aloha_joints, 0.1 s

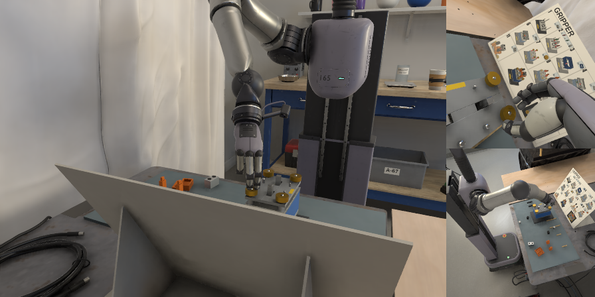R joints 124 23 26 104 60 16 -99, 539 -77 886, -1 -1 -100, 92 40 -2, 27, tips 13 20 104, 20 60 105, 6 60 105, -8 34 55. Torso joints 775. Base. Camera 1098 141 1146, -85 -43 -31, -45 89 0
[2.171, 0.406, 0.452, 1.816, 1.043, 0.277, -1.734, 0.34, 0.013, 0.020, 0.104, 0.020, 0.060, 0.105, 0.006, 0.060, 0.105, -0.008, 0.034, 0.055, 0.775, 0.000, 0.000, 0.000]

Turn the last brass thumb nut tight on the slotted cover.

[2.205, 0.208, 0.184, 1.650, 0.945, -0.334, -1.886, 0.34, 0.013, 0.020, 0.104, 0.020, 0.060, 0.105, 0.006, 0.060, 0.105, -0.009, 0.034, 0.055, 0.775, 0.000, 0.000, 0.000]
